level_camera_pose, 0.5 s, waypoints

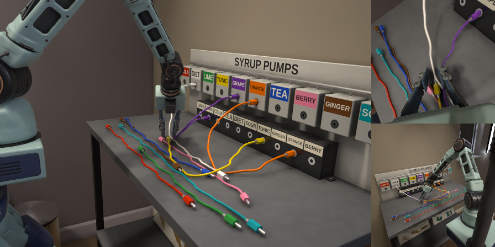R -53 332 1096, -5 87 48, 100 0 9, 27. Base. Camera 1221, 1 27 96, 100 -2 0
R487583524495587548600500509027 B500500500

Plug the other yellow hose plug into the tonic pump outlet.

R487584516495588548600502508027
